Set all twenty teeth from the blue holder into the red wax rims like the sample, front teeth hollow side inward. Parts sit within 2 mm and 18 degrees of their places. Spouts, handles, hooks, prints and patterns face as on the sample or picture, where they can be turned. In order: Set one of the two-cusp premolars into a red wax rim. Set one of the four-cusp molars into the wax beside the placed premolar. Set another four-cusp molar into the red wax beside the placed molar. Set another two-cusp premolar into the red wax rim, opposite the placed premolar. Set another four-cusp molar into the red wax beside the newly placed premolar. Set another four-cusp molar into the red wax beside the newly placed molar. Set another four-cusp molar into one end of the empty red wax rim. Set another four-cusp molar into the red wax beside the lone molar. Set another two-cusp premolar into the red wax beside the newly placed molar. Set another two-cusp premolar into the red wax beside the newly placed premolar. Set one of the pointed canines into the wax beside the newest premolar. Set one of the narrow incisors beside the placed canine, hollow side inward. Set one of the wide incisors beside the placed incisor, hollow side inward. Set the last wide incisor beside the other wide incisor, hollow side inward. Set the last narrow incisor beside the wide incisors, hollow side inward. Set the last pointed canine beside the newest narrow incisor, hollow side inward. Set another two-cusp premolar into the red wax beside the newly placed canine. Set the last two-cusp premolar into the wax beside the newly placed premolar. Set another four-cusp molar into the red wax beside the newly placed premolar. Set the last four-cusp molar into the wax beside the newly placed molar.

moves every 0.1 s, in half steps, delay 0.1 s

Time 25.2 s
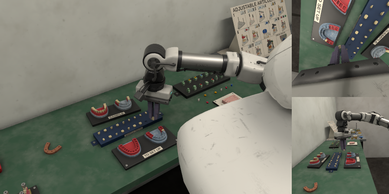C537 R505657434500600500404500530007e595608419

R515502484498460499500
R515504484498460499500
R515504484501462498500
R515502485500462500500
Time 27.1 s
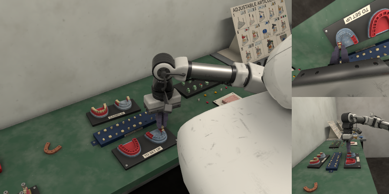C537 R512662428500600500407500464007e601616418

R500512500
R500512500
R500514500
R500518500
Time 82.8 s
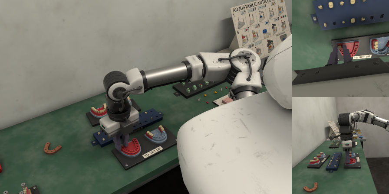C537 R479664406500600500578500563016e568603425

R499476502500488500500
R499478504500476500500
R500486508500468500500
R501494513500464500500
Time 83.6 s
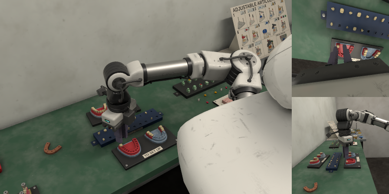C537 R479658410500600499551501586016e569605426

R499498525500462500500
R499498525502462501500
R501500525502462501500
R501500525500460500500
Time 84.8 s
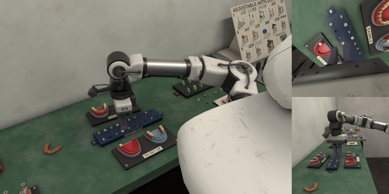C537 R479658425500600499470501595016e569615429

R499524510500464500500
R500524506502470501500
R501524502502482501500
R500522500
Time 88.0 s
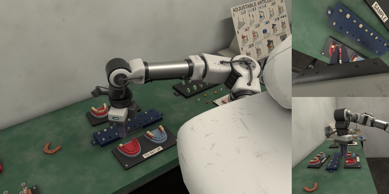C537 R480658413500600500524500597007e570609427

R502504471500540500500
R501502473500540500500
R502502478500540500500
R501504484500538500500
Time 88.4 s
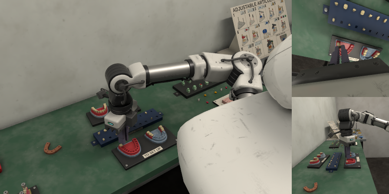C537 R481658407500600500550500587007e570605426

R501508490500534500500
R502508494498524499500
hold
R500502500
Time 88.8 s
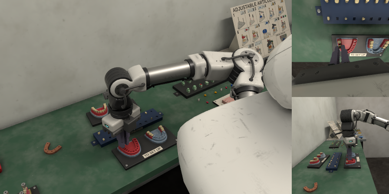C537 R481660404500600500569500572007e570602425

hold
hold
R500508500502500501500
R500514500
R500516500
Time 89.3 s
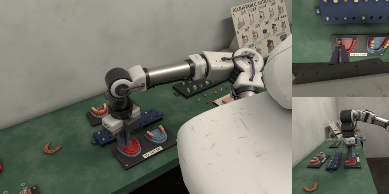C537 R481660404500600500570500572007e570603425

R500512500
R500510500
R500510500
R500514500
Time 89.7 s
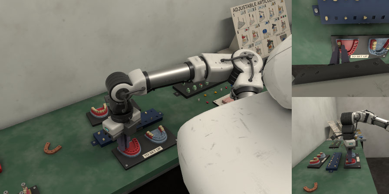C537 R481663404500600500570500572007e570604425

R500518500
R500520500
hold
hold
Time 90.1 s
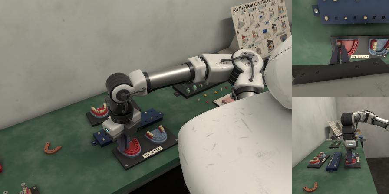C537 R481663404499600501570500572007e570604425

R500510500
R500502500498500499510
R500500500498500499509
hold
hold
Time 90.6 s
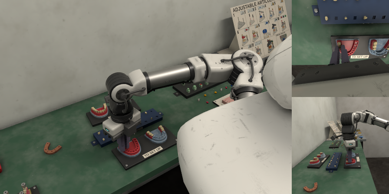C537 R481663404500600500570500572007e570604425

hold
hold
R500498500
R500490500
R500480500500498500500
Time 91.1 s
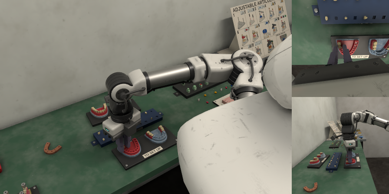C537 R481663404500600500570500572016e570604425

R498476501500488500500
R495480503500476500500
R492488506500468500500
R489494509500462500500
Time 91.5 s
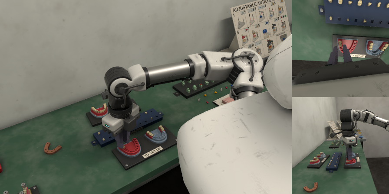C537 R480659405500600500561500579016e570603425

R484496514500460500500
R479498515500460500500
R479498515500462500500
R481498517500462500500
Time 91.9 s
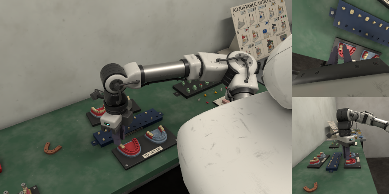C537 R477658407500600500536500593016e566606426

R479498517500460500500
R479500517500460500500
R479500517502462501500e479520507
R479500517502462501500
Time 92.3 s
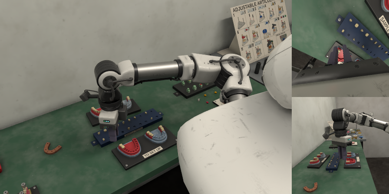C537 R473658411500600499509501600016e562608428

R479502517500460500500
R479502517500460500500
R481504515500460500500
R481504515500462500500
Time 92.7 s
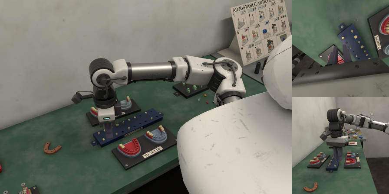C537 R468658414500600500481500598016e558612429

R484510514500462500500
R486518513500462500500
R490524507500464500500
R493526504500470500500
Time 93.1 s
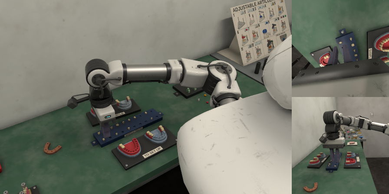C537 R465661417501600499454501589016e554615429

R498524501500482500500
R500520500
R500516500
R500510500
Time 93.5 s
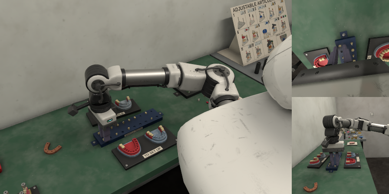C537 R464665417501600499445501583016e554618430

R500506500
hold
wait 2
R500498500500500500484
hold
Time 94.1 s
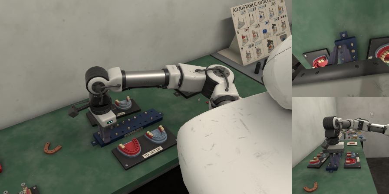C537 R464667417501600499445501583016e554619430

hold
hold
hold
hold
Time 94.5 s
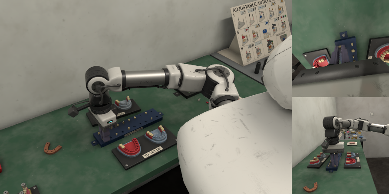C537 R464666417501600499445501583007e554619430

R500496500
R500490500
R500480500500506500500
R502472499500518500500
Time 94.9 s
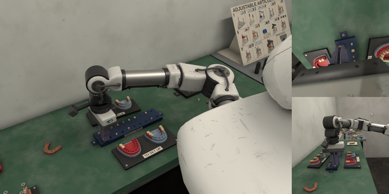C537 R464665417501600499445501583006e554618430

R507470496500528500500
R513472491500534500500
R516480488500536500500
R519488485500536500500
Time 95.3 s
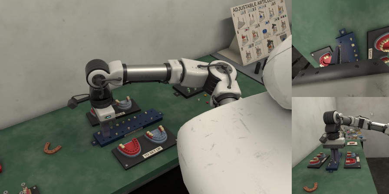C537 R466660416500600499460501592006e555614429

R522494481500536500500
R522496481500538500500
R522498481500538500500
R524500482500536500500
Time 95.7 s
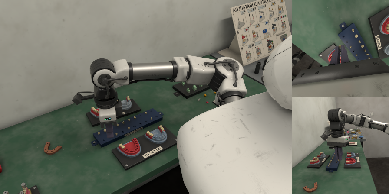C537 R470658413500600500486500599006e559611429

R524500482500536500500
R524500482500536500500
R522500481500538500500e520494497
R522502481500538500500
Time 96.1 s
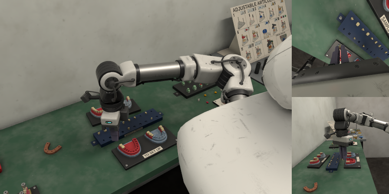C537 R475658409500600500513500599006e564608428

R524502482498536499500
R524502482498536499500
R521502483500536500500
R516504486500536500500
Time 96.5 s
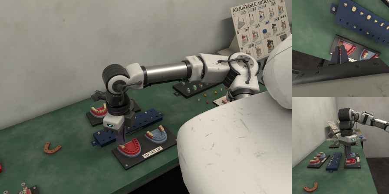C537 R480658405500600500538500592006e568607427

R513506489500536500500
R508510494500534500500
R505510495500524500500
hold
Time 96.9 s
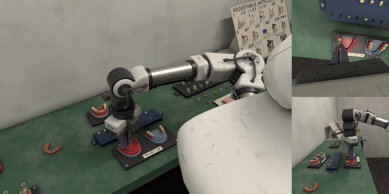C537 R483659403500600500561500579006e571604425

hold
R500500500500500500500
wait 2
R500506500
R500512500
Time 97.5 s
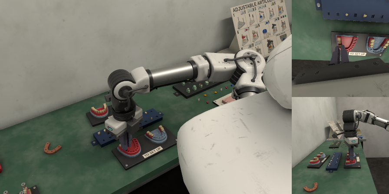C537 R483660403500600500565500576006e571604425

R498514499
R498512499
R500512500
R502512501
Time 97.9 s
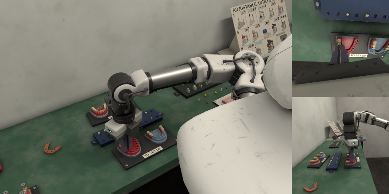C537 R483663403500600500565500576006e571605425

R502518501
R500520500
R501520498
R501520498499500498500
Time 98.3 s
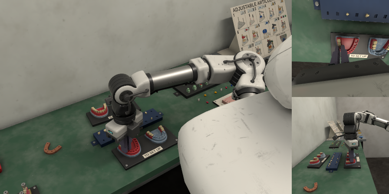C537 R483663403499600501565500576006e571605426

hold
hold
R500510500
R500502500499500498510
R501500498
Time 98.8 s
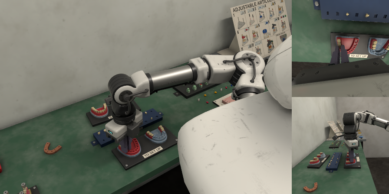C537 R483663403500600500565500576006e571605425

hold
hold
R500498500
R500488500
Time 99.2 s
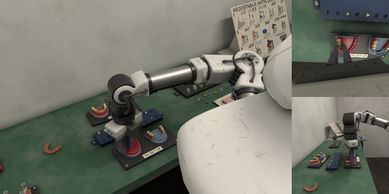C537 R483663403500600500565500576016e571604425

R499480502500498500500
R500478506500488500500
R499480510500476500500
R501486519500468500500
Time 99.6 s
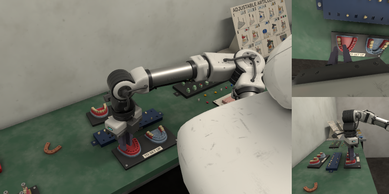C537 R483660403500600500560500580016e571603425

R501494527500464500500
R502498538500464500500
R502498544500464500500
R503498549500462500500
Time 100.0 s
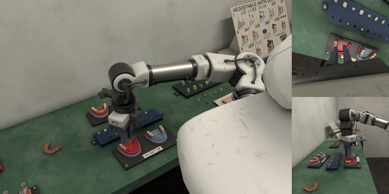C537 R483658410500600500538500592016e572606426

R503498549500462500500
R502498551500464500500
R500500550500464500500
R503502549500464500500
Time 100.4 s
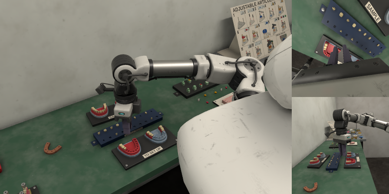C537 R483658420500600500513500599016e573610427

R503502549500462500500
R503502549500462500500
R500502550502462501500
R500502550502464501500
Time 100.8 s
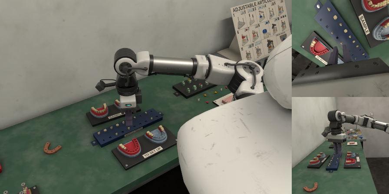C537 R484658430500600499485501599016e574614428

R501504546500464500500
R501512540500464500500
R501518534500462500500
R502522523500464500500
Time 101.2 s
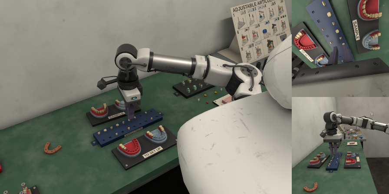C537 R484660439500600499460501592016e573617428

R502524515502470501500e499522504
R500524506502482501500e503524503
R499522502e501518502
R500516500e502508501
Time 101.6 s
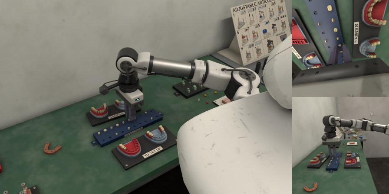C537 R484664442500600500444500583016e573621429

R500510500
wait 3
R500500500500500500484
hold
hold
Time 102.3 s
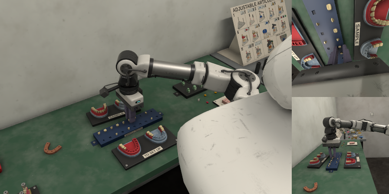C537 R484666442500600500444500583016e573622429

hold
hold
hold
R500496500
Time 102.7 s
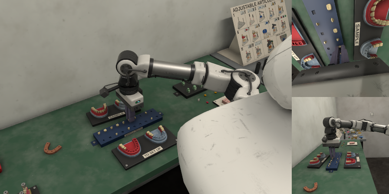C537 R484666442500600500444500583007e573622429

R500488500
R501478496498506499500
R500464492500518500500
R501454482499530502500
R500470471500536500500
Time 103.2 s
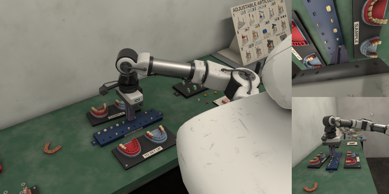C537 R484663441500600500449500586006e573620429

R501482461498538499500
R500490450500538500500
R501496446500538500500
R499498444500538500500
